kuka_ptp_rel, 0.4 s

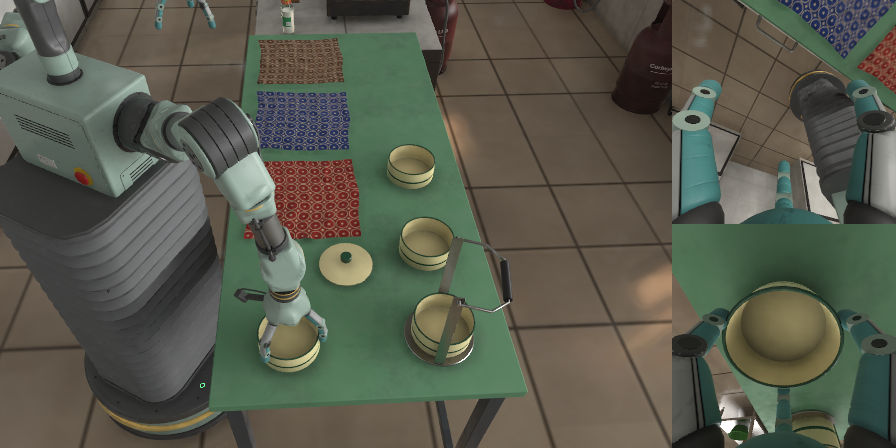R joints 35 137 -122 122 -65 14 136, -92 -558 862, -1 0 -100, 98 -20 -1, 126, tips 0 -72 148, 61 35 147, -61 35 147. L joints 118 21 -98 84 -104 118 -68, 507 90 1141, 0 0 -100, 0 -100 0, 142, tips 0 82 147, 71 -41 147, -71 -41 147. Torso joints 348. Base. Camera -576 -898 1847, 61 29 -74, 44 -90 1

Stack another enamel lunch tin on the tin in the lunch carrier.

R: PTP_REL {A1 -1.26, A2 3.23, A3 10.07, A4 -2.88, A5 3.70, A6 11.98, A7 -5.70}
R: GRIP(110.9)
L: PTP_REL {A1 -0.03, A2 -0.13, A3 -0.05, A4 -0.18, A5 -0.01, A6 0.01, A7 -0.08}
